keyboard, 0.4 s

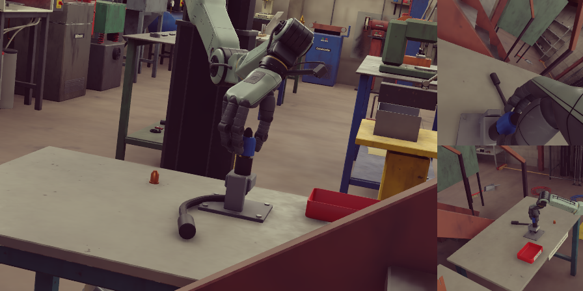R 103 316 1481, 1 100 -1, -74 0 -68, 43, tips 19 25 148, 31 87 150, 8 88 150, -13 48 79. Camera 458, 3 21 98, 99 -13 0

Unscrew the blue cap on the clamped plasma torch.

> e21 x8 thumb 0 5 0 index 1 -6 0 middle 0 -6 0
